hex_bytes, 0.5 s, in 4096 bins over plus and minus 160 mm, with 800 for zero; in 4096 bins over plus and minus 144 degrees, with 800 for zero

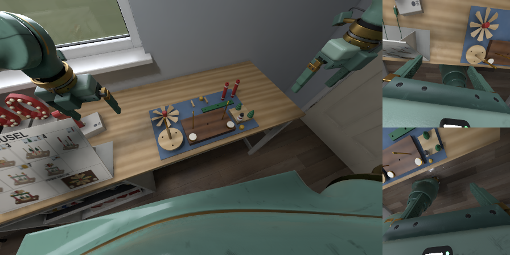R 372 262 311, 0 100 0, 98 0 21, 110. L -291 313 245, -1 100 8, 98 0 21, 110. Base. Camera 610, 0 85 52, 100 0 0

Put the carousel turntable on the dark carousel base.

7FC8018098057FB8000008078067FE8048018000008BD49F821
